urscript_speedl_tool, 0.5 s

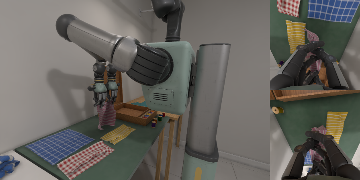R -164 245 938, 0 100 -1, 89 0 -46, 0, tips 0 6 141, 23 -15 138, 0 17 152, -23 -12 140. L -219 245 824, 1 100 0, -89 1 46, 0, tips 0 -4 141, 23 15 139, 0 -17 152, -23 14 140. Base. Camera 437, 1 16 99, 100 -5 0

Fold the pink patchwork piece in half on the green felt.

speedl(in_tool([0.002, -0.096, 0.070, 0.01, 0.00, 0.00]), a=5) # right
rq_move(255) # right
set_thumb([0.000, 0.000, 0.000]) # right
set_index([0.000, 0.000, 0.000]) # right
set_middle([0.000, 0.000, 0.000]) # right
set_ring([0.000, 0.000, 0.000]) # right
speedl(in_tool([-0.002, 0.096, 0.070, -0.01, 0.00, -0.01]), a=5) # left
rq_move(255) # left
set_thumb([0.000, 0.000, 0.000]) # left
set_index([0.000, 0.000, 0.000]) # left
set_middle([0.000, 0.000, 0.000]) # left
set_ring([0.000, 0.000, 0.000]) # left
set_base([0.000, 0.000, 0.000])
